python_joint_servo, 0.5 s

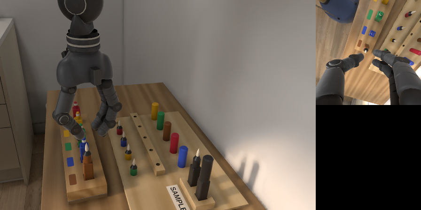R joints 122 35 -113 122 -74 19 140, 637 -139 180, 0 0 -100, 83 56 0, 24, tips 0 -24 177, 15 22 178, -15 22 178. Torso joints 591. Camera 718 -651 517, 11 87 -47, 99 -9 6
arm.servo_j([2.124, 0.614, -1.968, 2.126, -1.284, 0.340, 2.451])
arm.gripper.move(0.024)
arm.move_thumb(0.000, -0.024, 0.177)
arm.move_index(0.015, 0.022, 0.178)
arm.move_middle(-0.015, 0.022, 0.178)
torso.move(0.591)

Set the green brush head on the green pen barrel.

arm.servo_j([2.152, 0.541, -2.069, 2.035, -1.194, 0.353, 1.501])
arm.move_index(0.015, 0.022, 0.177)
